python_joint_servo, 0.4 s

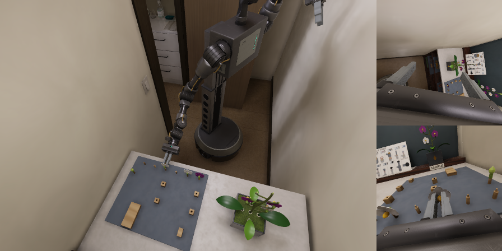R joints -28 12 53 86 9 -2 30, 164 -800 67, 45 -88 -15, -89 -46 1, 11. L joints 166 2 -112 87 -48 40 -152, 459 -58 731, 56 -31 -77, 8 -90 43, 110. Torso joints 867. Base. Camera 656 -996 1096, -46 39 -80, 70 71 -6
right.servo_j([-0.487, 0.203, 0.920, 1.505, 0.162, -0.033, 0.527])
right.gripper.move(0.011)
left.servo_j([2.892, 0.038, -1.953, 1.515, -0.844, 0.704, -2.659])
left.gripper.move(0.110)
torso.move(0.867)
base.move(0.000, 0.000, 0.000)

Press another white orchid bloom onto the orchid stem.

right.servo_j([-0.533, 0.201, 0.947, 1.716, 0.139, -0.212, 0.543])
right.gripper.move(0.000)
left.servo_j([2.891, 0.037, -1.954, 1.514, -0.843, 0.704, -2.659])
